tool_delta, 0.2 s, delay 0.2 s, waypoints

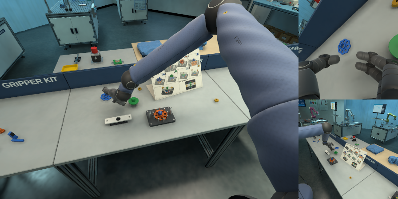R -241 659 702, -42 66 62, 78 62 -12, 40, tips 0 -33 161, 15 29 160, -15 30 160. Base. Head -13 44. Camera 747, 0 70 71, 100 0 0

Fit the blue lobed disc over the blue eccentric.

R498486534508508471501t500499499i500500500m500499500 B500500501
